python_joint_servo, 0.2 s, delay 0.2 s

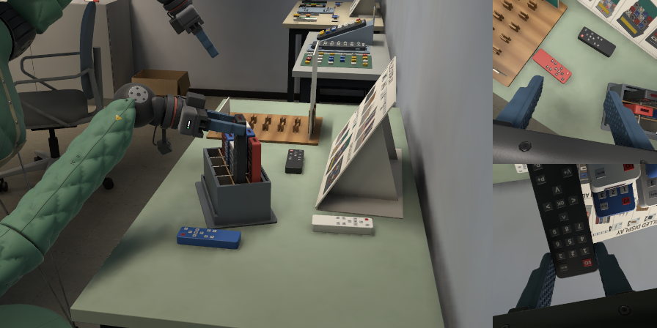R joints 44 47 -41 130 19 -63 48, 776 -161 216, 92 30 -26, -31 95 1, 42. L joints 135 40 -119 128 -96 78 -78, 667 151 305, 52 19 -83, 32 -95 -1, 68. Torso joints 568. Base. Camera 937 -1290 617, -11 91 -39, 99 12 0
right.servo_j([0.772, 0.814, -0.719, 2.269, 0.332, -1.094, 0.843])
right.gripper.move(0.042)
left.servo_j([2.360, 0.706, -2.086, 2.237, -1.680, 1.367, -1.360])
left.gripper.move(0.068)
torso.move(0.568)
base.move(0.000, 0.000, 0.000)

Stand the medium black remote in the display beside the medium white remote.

right.servo_j([0.677, 0.821, -0.724, 2.250, 0.252, -1.006, 0.889])
right.gripper.move(0.032)
